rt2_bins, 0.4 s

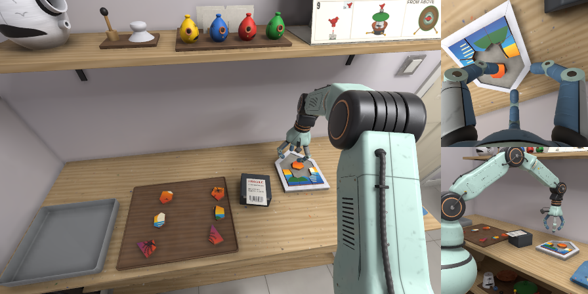R 553 -183 116, -3 2 -100, 83 55 -1, 60, tips 0 -38 139, 33 19 140, -33 19 139. Base. Head -8 45. Camera 54 198 717, 70 -10 -71, -14 -99 0

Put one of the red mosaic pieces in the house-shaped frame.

0 108 215 132 128 124 192 148 128 128 128 128 128 128 128 128 128 128 128 128 128 128
